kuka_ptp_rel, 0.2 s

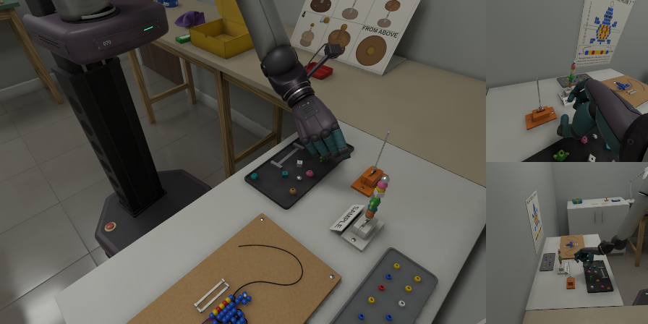R joints -25 67 -10 86 59 -35 18, 715 111 82, 57 18 -80, 60 -76 25, 17, tips 16 23 106, 17 66 107, 6 43 74, -10 40 66, -21 39 59. Torso joints 767. Camera 842 -355 477, -48 55 -68, 78 63 -4

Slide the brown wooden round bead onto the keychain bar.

PTP_REL {A1 3.71, A2 -1.28, A3 0.95, A4 2.46, A5 -14.93, A6 0.79, A7 3.57}
GRIP(13.7)
SET_thumb({thumb_x 1.0, thumb_y 2.6, thumb_z -0.1})
